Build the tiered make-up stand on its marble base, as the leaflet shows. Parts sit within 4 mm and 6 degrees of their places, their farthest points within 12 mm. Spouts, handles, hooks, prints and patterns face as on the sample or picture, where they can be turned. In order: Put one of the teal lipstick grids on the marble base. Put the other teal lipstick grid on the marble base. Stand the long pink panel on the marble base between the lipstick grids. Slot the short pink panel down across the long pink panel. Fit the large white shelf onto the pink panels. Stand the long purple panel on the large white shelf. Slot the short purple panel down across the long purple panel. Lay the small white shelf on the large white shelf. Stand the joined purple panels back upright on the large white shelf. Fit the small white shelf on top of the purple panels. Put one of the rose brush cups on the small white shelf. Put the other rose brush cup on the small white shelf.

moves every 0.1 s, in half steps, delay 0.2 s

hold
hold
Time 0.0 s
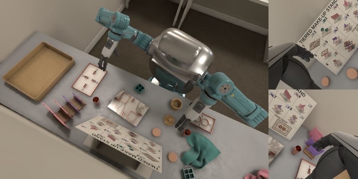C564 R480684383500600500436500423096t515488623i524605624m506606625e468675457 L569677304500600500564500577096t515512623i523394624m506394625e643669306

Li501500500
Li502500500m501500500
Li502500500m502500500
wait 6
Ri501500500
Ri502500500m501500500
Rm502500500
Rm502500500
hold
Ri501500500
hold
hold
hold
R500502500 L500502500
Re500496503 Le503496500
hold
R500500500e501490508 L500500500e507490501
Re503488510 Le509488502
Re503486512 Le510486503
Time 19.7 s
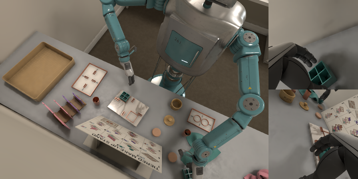C564 R507733388500600500530500405066t515506624i524587625m506587625e474651469 L588742245500600500487500599060t515490624i524416626m506415625e635660312

L500508500
hold
hold
hold
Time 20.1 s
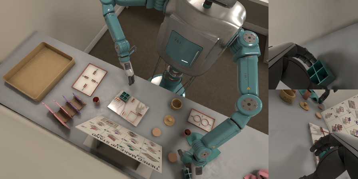C564 R507733388500600500530500405066t515506624i524587625m506587625e474651469 L588744245500600500487500599060t515490624i524416626m506415625e635661312

Lt500495500i500504500m500505500
hold
Li500505500m500505500
Lt500496500i500505500m500505500
Lt500496500i500505500m500505500
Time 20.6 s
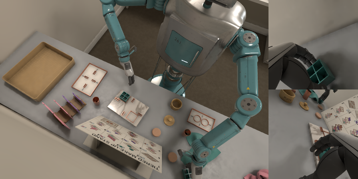C564 R507733388500600500530500405066t515506624i524587625m506587625e474651469 L588744245500600500487500599051t515486624i524420626m506420625e634661312

Lt500496500i500505500m500505500
Lt500498500i500502500m500501500
Lt500491499i500503499m500503499
Lt501485498i499506499m500506498
Lt501483497i499507499m500507498
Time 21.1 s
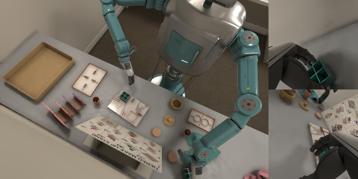C564 R507733388500600500530500405066t515506624i524587625m506587625e474651469 L588744245500600500487500599047t515486625i524423626m506423626e634661312

Lt501483497i499509499m500509498
hold
hold
hold
hold
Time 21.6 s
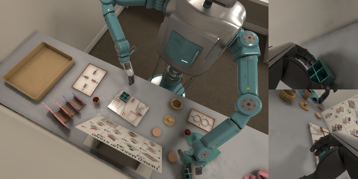C564 R507733388500600500530500405066t515506624i524587625m506587625e474651469 L588744245500600500487500599045t515484624i524424626m507424625e634661312

R500482500 L500480500500502500500
R500462500 L500458500500504500500
R500446500 L498434506500508500500
R500442500 L492422517500514500500
R500448500 L471434543500522500500e533452493
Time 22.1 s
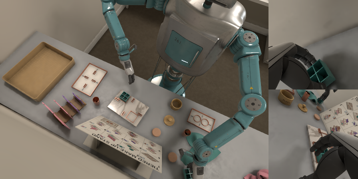C564 R507726387500600500530500405066t515506624i524587625m506587625e474648471 L588736246500600500490500600045t515484624i524424626m507424625e639657311

R500462500 L453456573502528501500e524462496
R500480500 L444478588503532500500e514478498
L443492593501532498500e503490500
R500500500 L442498594500532500500e493494499
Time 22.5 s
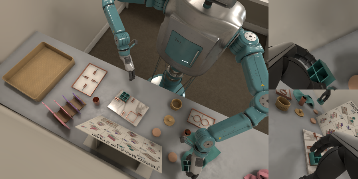C564 R507718388500600500530500405066t515506624i524587625m506587625e474644473 L579726259500600500510500600045t515484624i524424626m507424625e645649310

L439498595500532500500e487496500
L442498591502528501500e480498500
L445498587502524501500e474500500
L457498568500516500500e474500500
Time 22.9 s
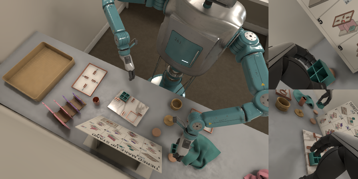C564 R507718388500600500530500405066t515506624i524587625m506587625e474644473 L567725279500600499532501595045t515484624i524424626m507424625e642648310

L470500548501510498500
L483500525
hold
hold
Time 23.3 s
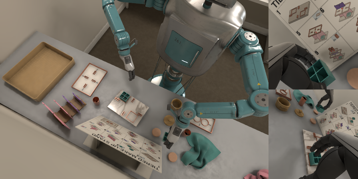C564 R507718388500600500530500405066t515506624i524587625m506587625e474645473 L560725290500600499540500591045t515484624i524424626m507424625e638648310

hold
B501497503
B504488511
B509476521
L496500502500500500500 B514464532
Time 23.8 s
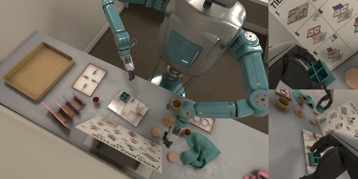C564 R506718387500600500531500405066t515506624i524587625m506587625e472645472 L560725290500600500540500592045t515484624i524424626m507424625e637648312

B517455541
B520448547
B522445550
B523444551
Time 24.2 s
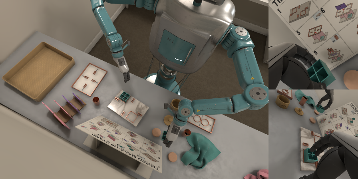C564 R497718383500600500539500408066t515506624i524587625m506587625e456645465 L558725292500600500531500595045t515484624i524424626m507424625e634648319

B522446550
B519451545
B516458538
B512468530
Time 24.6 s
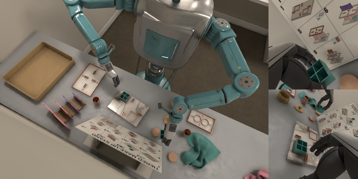C564 R480718374500600500553500415066t515506624i524587625m506587625e427645449 L555725293500600500516500599045t515484624i524424626m507424625e626648332

B508480519
B503492508
hold
hold
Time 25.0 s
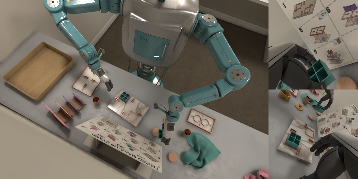C564 R471718368500600500561500421066t515506624i524587625m506587625e412645437 L554725294500600500507500600045t515484624i524424626m507424625e621648340

hold
hold
hold
hold
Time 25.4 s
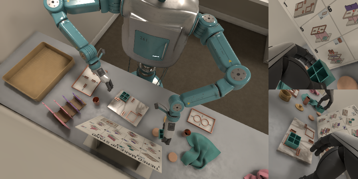C564 R472718367500600500561500421066t515506624i524587625m506587625e412645437 L554725294500600500506500600045t515484624i524424626m507424625e621648340

L481500515500504500500t502483498m499509498
L458502531500510500500
L435502548500520500500
L421502560500528500500e459502491
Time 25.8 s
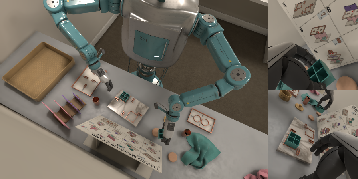C564 R472718367500600500561500421066t515506624i524587625m506587625e411645437 L552725297500600500509500600045t515484625i524424626m506424625e619649339

L414504565500534500500e449500491
L414506565500536500500e448504492
L413510566500538500500e445508495
L413514566500536503500e441512497
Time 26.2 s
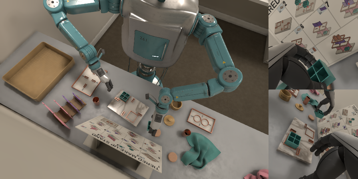C564 R471718367500600500561500421066t515506624i524587625m506587625e411645437 L537726307500600500526500596045t516484625i524424626m506424625e611649338

L416524562500532503500e439520501
L427536555500526500500e441528505
L455542536500516500500e459532506
L482542516500508500500e481528505
